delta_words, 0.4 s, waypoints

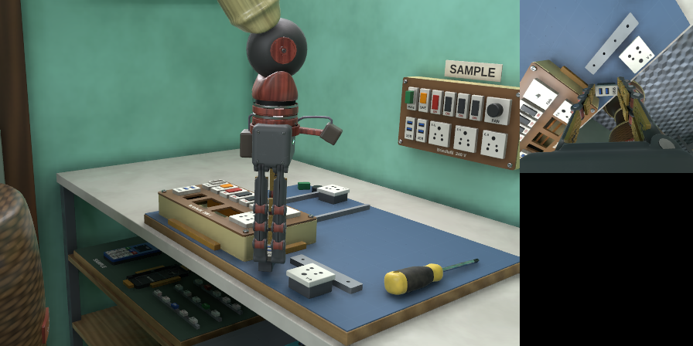R 24 316 827, 0 100 0, -14 0 -99, 47. Camera 380, 1 25 97, 100 -2 0

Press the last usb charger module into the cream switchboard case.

R left 7 up 56 away 10 cw 3 close 9
